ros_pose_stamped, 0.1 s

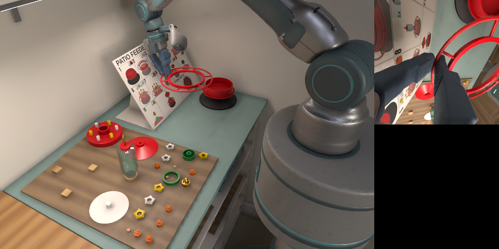R 629 -205 169, -27 3 -96, -96 9 27, 6. Base. Camera 64 645 694, 39 -69 -61, -88 -48 -1
pose: {position: {x: 0.6295, y: -0.2053, z: 0.1694}, orientation: {x: 0.665, y: -0.734, z: -0.103, w: 0.092}}
gripper: {position: 0.0062}
base: {forward: 0.0000, left: 0.0000, turn_left: 0.000}

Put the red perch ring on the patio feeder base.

pose: {position: {x: 0.6154, y: -0.2231, z: 0.1598}, orientation: {x: 0.743, y: -0.654, z: -0.094, w: 0.107}}
gripper: {position: 0.0000}
base: {forward: 0.0001, left: 0.0000, turn_left: 0.000}
